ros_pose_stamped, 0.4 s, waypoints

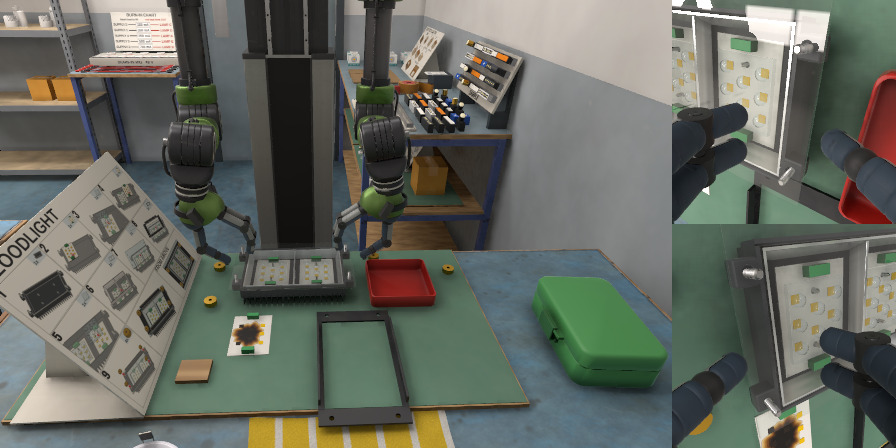R 439 -93 856, -1 52 -86, -1 86 52, 43, tips 0 -31 146, 12 29 146, -12 29 146. L 435 144 860, 1 -49 -87, -2 87 -49, 43, tips 0 31 145, 12 -29 147, -12 -29 146. Base. Camera 1183 70 1347, -87 4 -50, 5 100 1
right_pose: {position: {x: 0.4386, y: -0.0932, z: 0.8564}, orientation: {x: 0.004, y: -0.964, z: -0.267, w: 0.004}}
right_gripper: {position: 0.0427}
right_thumb: {thumb_x: 0.0000, thumb_y: -0.0307, thumb_z: 0.1457}
right_index: {index_x: 0.0115, index_y: 0.0291, index_z: 0.1464}
right_middle: {middle_x: -0.0115, middle_y: 0.0291, middle_z: 0.1463}
left_pose: {position: {x: 0.4353, y: 0.1445, z: 0.8603}, orientation: {x: -0.009, y: 0.968, z: -0.252, w: 0.002}}
left_gripper: {position: 0.0430}
left_thumb: {thumb_x: 0.0000, thumb_y: 0.0308, thumb_z: 0.1451}
left_index: {index_x: 0.0115, index_y: -0.0294, index_z: 0.1467}
left_middle: {middle_x: -0.0115, middle_y: -0.0293, middle_z: 0.1464}
base: {forward: 0.0000, left: 0.0000, turn_left: 0.000}

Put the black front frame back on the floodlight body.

right_pose: {position: {x: 0.4161, y: -0.1161, z: 0.9155}, orientation: {x: 0.040, y: -0.970, z: -0.230, w: -0.064}}
right_thumb: {thumb_x: 0.0000, thumb_y: -0.0306, thumb_z: 0.1457}
right_index: {index_x: 0.0115, index_y: 0.0295, index_z: 0.1465}
right_middle: {middle_x: -0.0115, middle_y: 0.0289, middle_z: 0.1464}
left_pose: {position: {x: 0.5091, y: 0.1438, z: 0.8524}, orientation: {x: -0.008, y: 0.986, z: -0.168, w: 0.004}}
left_gripper: {position: 0.0802}
left_thumb: {thumb_x: 0.0000, thumb_y: 0.0494, thumb_z: 0.1452}
left_index: {index_x: 0.0115, index_y: -0.0481, index_z: 0.1467}
left_middle: {middle_x: -0.0115, middle_y: -0.0480, middle_z: 0.1464}
